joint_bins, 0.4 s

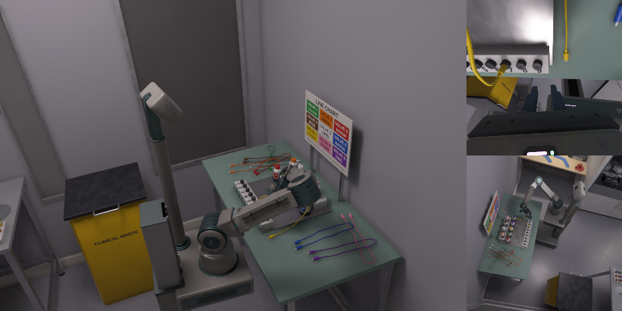R joints 22 61 71 114 148 -67 -122, 344 232 130, -54 7 -84, 10 -98 -14, 26. Torso joints 582. Base. Camera -49 -1080 1295, 16 83 -53, 97 -24 -9

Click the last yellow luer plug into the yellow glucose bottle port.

114 156 101 79 129 75 109 59 128 128 128 128
